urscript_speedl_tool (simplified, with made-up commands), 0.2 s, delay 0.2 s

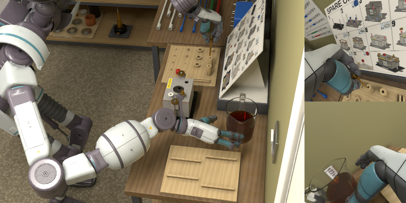R 180 1296 1170, 70 49 52, 60 0 -80, 116, tips 22 -11 153, 30 126 155, 6 126 154. L 162 1221 1630, -1 100 0, -87 0 -48, 5, tips 21 -45 153, 34 -74 155, 8 -67 154. Base. Camera 2238, -5 70 72, 100 7 0

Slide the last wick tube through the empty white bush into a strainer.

right: speedl(in_tool([0.000, 0.000, 0.000, 0.00, 0.00, 0.00]), a=5)
right: rq_move(5)
right: set_thumb([0.000, 0.000, 0.000])
right: set_index([0.000, 0.000, 0.000])
right: set_middle([0.000, 0.000, 0.000])
left: speedl(in_tool([0.085, 0.165, -0.096, 0.06, 0.01, 0.08]), a=5)
left: rq_move(255)
left: set_thumb([0.000, 0.000, 0.000])
left: set_index([0.000, 0.000, 0.000])
left: set_middle([0.000, 0.000, 0.000])
set_base([0.000, 0.000, 0.00])
